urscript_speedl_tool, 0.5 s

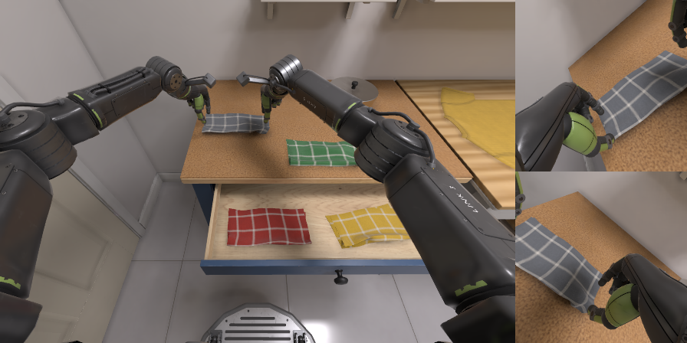R 25 432 610, -8 100 2, -11 -3 99, 21, tips 15 21 124, 15 72 125, 6 43 74, -10 41 66, -21 40 59. L -174 432 606, 9 100 2, -14 4 -99, 21, tips 15 -22 124, 15 -72 125, 7 -43 74, -10 -40 66, -21 -39 60. Base. Head 0 50. Camera 1307, 0 77 64, 100 0 0

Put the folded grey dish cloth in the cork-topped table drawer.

speedl(in_tool([0.005, 0.020, 0.002, -0.01, 0.00, 0.01]), a=5) # right
rq_move(198) # right
set_thumb([0.000, 0.000, 0.000]) # right
set_index([0.000, 0.000, 0.000]) # right
set_middle([0.000, 0.000, 0.000]) # right
set_ring([0.000, 0.000, 0.000]) # right
set_little([0.000, 0.000, 0.000]) # right
speedl(in_tool([-0.010, -0.018, 0.001, 0.00, 0.01, -0.01]), a=5) # left
rq_move(199) # left
set_thumb([0.000, 0.000, 0.000]) # left
set_index([0.000, 0.000, 0.000]) # left
set_middle([0.000, 0.000, 0.000]) # left
set_ring([0.000, 0.000, 0.000]) # left
set_little([0.000, 0.000, 0.000]) # left
set_base([0.000, 0.000, 0.000])
set_head([0.00, 0.00])
